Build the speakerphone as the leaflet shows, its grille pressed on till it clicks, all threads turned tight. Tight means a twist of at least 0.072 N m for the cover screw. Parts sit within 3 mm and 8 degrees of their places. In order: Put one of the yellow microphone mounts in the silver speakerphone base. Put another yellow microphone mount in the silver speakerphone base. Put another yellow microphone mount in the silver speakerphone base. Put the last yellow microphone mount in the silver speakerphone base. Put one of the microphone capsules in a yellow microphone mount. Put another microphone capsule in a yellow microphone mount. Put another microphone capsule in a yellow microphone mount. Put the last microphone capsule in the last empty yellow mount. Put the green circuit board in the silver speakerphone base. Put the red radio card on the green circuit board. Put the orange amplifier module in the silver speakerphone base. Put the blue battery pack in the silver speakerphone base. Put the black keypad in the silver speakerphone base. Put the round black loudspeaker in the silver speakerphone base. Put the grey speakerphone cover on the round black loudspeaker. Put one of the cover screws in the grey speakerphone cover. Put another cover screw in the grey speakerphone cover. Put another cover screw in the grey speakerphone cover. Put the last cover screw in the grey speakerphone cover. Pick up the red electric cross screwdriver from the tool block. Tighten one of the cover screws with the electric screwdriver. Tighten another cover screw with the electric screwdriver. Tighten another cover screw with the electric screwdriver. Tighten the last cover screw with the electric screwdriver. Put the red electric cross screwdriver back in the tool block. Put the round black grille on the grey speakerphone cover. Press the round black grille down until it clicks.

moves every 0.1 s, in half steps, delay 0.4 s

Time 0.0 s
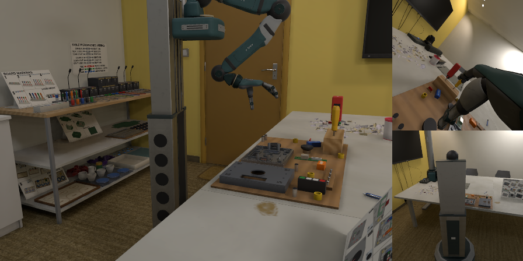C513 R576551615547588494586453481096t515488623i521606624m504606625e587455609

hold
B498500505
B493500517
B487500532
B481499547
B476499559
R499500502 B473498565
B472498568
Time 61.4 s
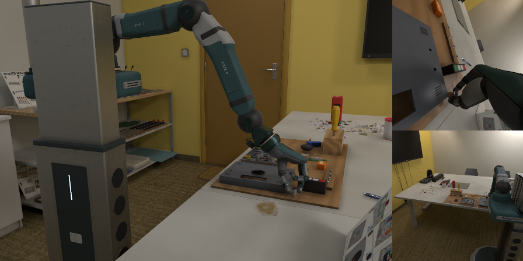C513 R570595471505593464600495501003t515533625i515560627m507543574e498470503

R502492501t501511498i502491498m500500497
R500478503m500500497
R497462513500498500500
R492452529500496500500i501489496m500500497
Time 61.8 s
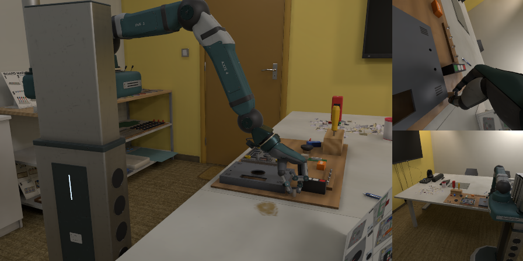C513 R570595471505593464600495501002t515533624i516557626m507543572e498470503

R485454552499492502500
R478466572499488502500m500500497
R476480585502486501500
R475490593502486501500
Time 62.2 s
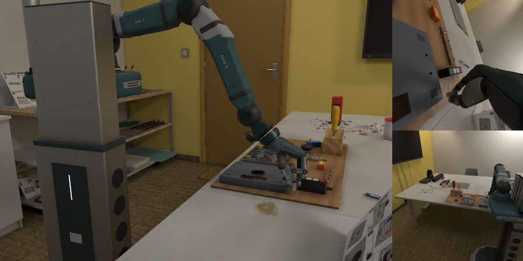C513 R570589473506593464600495502001t515535625i517558627m507543569e498465504

R474496594500484500500m500501499
R474500597500484500500
R473502599502484501500
R474500597502482501500
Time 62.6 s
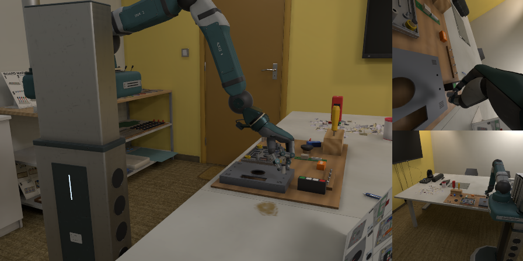C513 R565582489509593465599495512001t515534625i516558626m507543566e497454511

R474500597500482500500
R473502599500480500500
R474502597502480501500
R474502597502480501500
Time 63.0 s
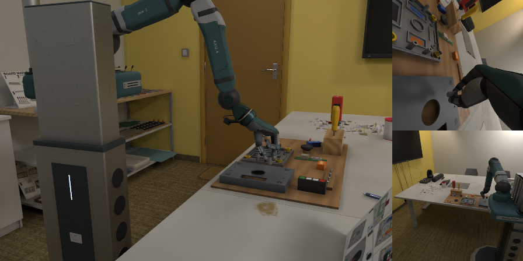C513 R559582510513593466597495524002t515534625i516558626m507544565e497450521

R475502590502482501500
R478504579500484500500
R483510566500486500500
R486516553500488500500
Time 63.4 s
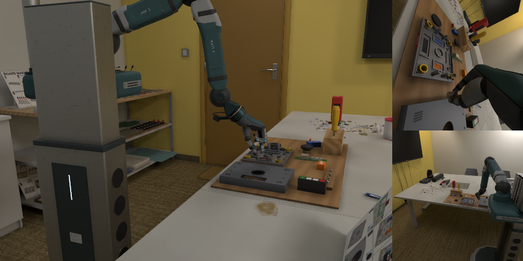C513 R554582531518593469592495538002t515534625i516558626m507544565e498448532

R490518535
R495518516
R499514504500500500500
R502506501500500500500
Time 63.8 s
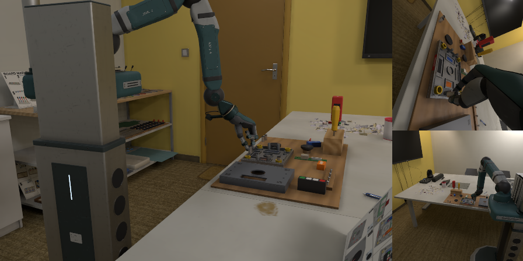C513 R549584546521593471587495549002t515534625i516558626m507544565e498448542

hold
hold
R499500502498496506500
R502502501495494509500
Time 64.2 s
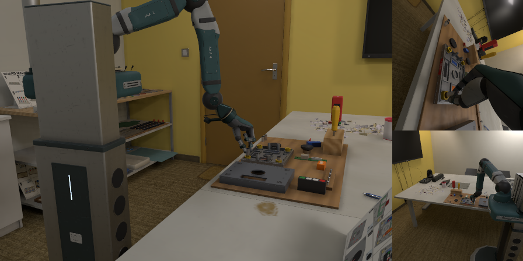C513 R549587550522593472586495551002t515534625i516558626m507544565e499451545

R502504501495496506500
R502504501
R500506500500500500500
R500508500
hold
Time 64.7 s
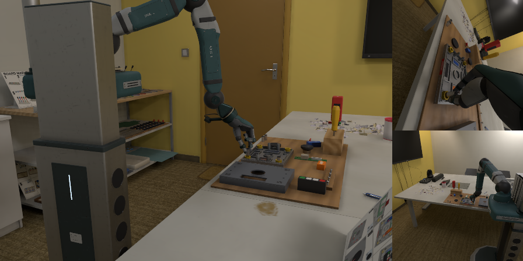C513 R548588550519594470585499553002t515534625i516558626m507544565e499451545

hold
hold
R500504500
R500506500
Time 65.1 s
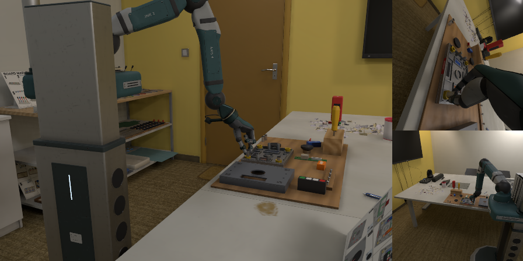C513 R549589550519594470585500553002t515534625i516558626m507544565e499452545

R500506500
R500504500
hold
hold
Rt501507498i501492498
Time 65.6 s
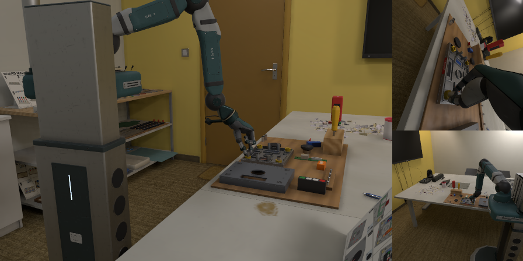C513 R549590550519594470585500553002t515534625i516558626m507544565e499453545

Rt500503499i500497499
Rt500499500i500501500
Rt500497500i500503500
Rt500495500i499505500
Rt500493499i499508499m500499503
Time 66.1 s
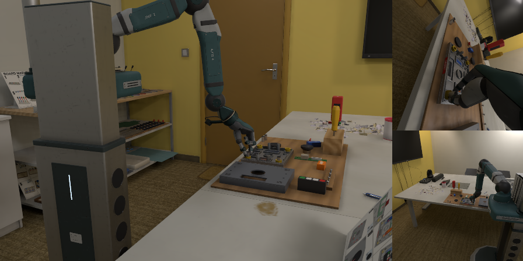C513 R549591550519594470585500553002t515534625i516558626m507544565e500453545

Rt500497499i499505499m500499505
Ri500502499m500500505
R500498500t500502500m499501504
R500486500i500499500m499501503
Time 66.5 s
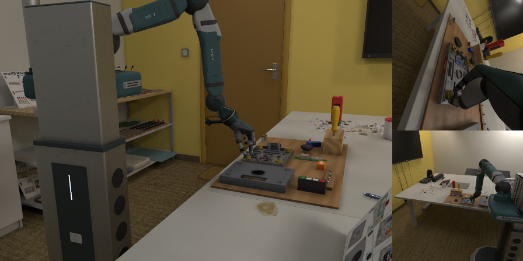C513 R549591550519594470585500553006t515531625i516561626m507544565e500453545

R502476507503502500500
R510476526507504501500m500500502
R521480547514506501500
R532486569520510503500m500500502
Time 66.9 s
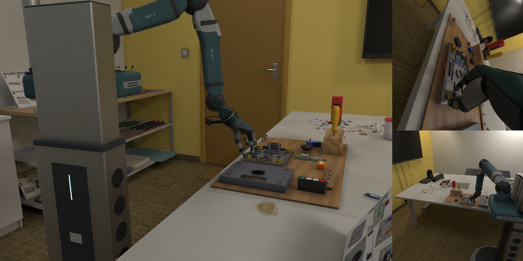C513 R549590550519594470585500553011t515528624i515565625m507544570e500453545

R537492585526514503500
R541496594528516504500m500499501
R541496596528516504500
R541496596528516504500
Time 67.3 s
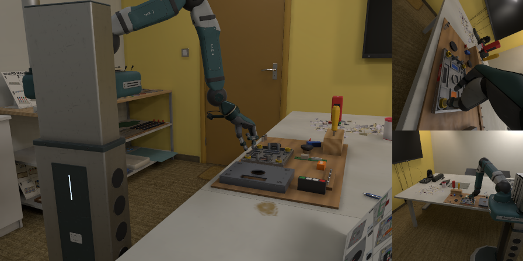C513 R551586555517595475586498551010t515529624i515565626m506544573e498450548

R541498596529518505500
R541498596528518507500
R539498595528518507500
R539498595528518507500
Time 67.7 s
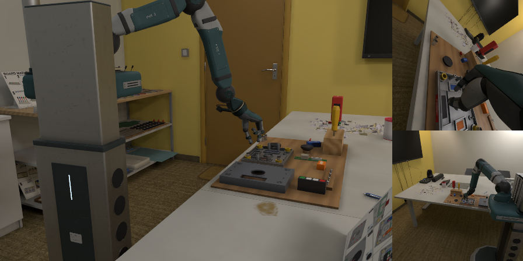C513 R560584575512599492592492539010t515529624i515565626m506543574e497452556

R539500592527518508500
R535502584525516507500
R531504573521516506500
R524508560518512506500
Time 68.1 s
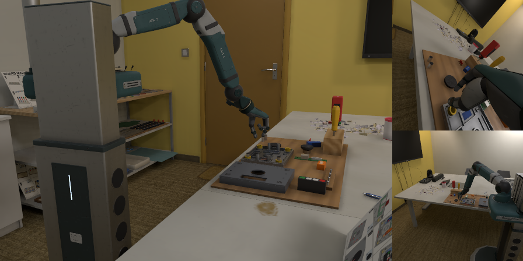C513 R569584597507599512597490524010t515529624i515564626m506543574e497459564

R518510545515510504500
R512514527509506502500
R506516512
hold
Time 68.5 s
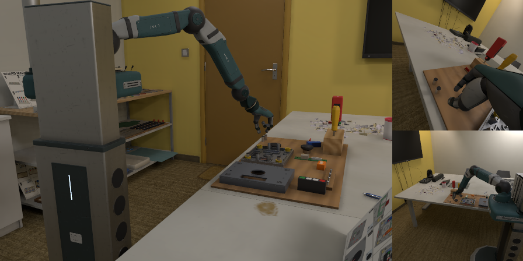C513 R577584616504596529599493510010t515529624i515564626m506543574e497468571

R500502500501500498500
hold
hold
R499506507t500498500i500502500
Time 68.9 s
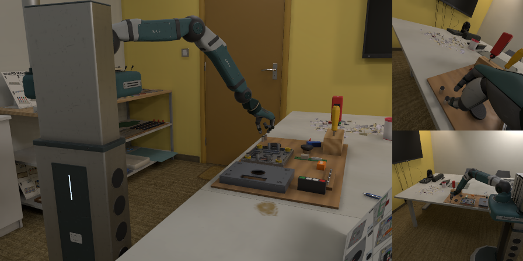C513 R580587623503594535600495505010t515529624i515564626m506543574e497475574

R496514515500498500500
R496526512
R499532504
R500526500
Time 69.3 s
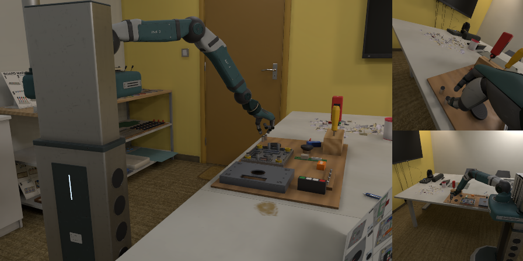C513 R580588623503593536600495505010t515529624i515564626m506543574e497476574

R500518500
hold
hold
R500500500
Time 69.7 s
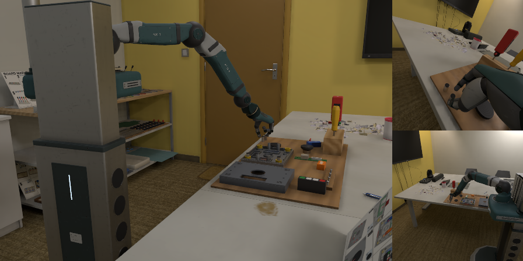C513 R579593625503593536600495506012t515527624i515566626m506543574e497481575

hold
Rt500506500i500495500
hold
Rt500506500i500494500
Rt501505500i501494500
Rt501505500i501494500
